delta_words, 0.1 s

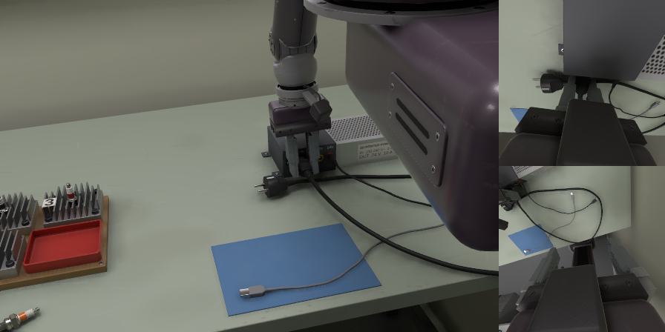R 338 176 703, 0 100 0, 100 0 8, 94. L 70 456 810, 6 100 -6, 99 -5 16, 25. Camera 494, -3 48 87, 100 6 0

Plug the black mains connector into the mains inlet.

R right 0 tipaway 0 L away 2 tipaway 0 close 9
